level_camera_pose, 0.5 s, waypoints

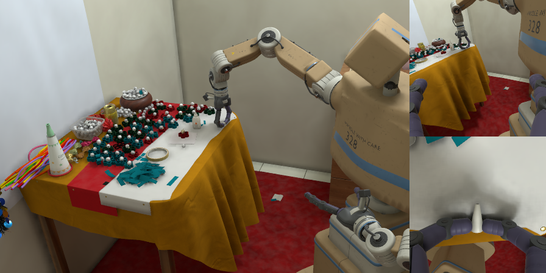R 18 869 1650, 3 100 -1, 52 0 85, 9, tips 0 -14 130, 0 12 131. L 298 738 958, -23 7 97, 97 13 22, 126, tips 0 75 146, 0 -74 147. Camera 869, -4 49 87, 100 8 0
R504717662503600499552500585009t500500500i500500500 L575685489477507597597513522126t500500500i500500500

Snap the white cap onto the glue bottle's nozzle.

R495717669502600500553500585000t500502500i500498498 L574685489477507597597513522126
